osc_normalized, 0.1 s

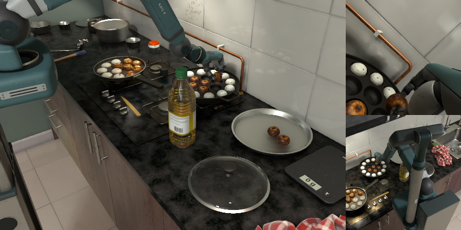R 749 50 118, 32 1 -95, 95 5 32, 9, tips 16 29 124, 16 63 125, 7 44 70. Base. Camera 95 -955 708, 35 76 -55, 90 -43 -3

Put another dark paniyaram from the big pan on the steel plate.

[0.012, -0.068, -0.001, -0.001, 0.021, -0.027, 0.86, 0.000, 0.000, 0.000, 0.000, 0.000, 0.000, 0.000, 0.000, 0.000, 0.000, 0.000, 0.000]
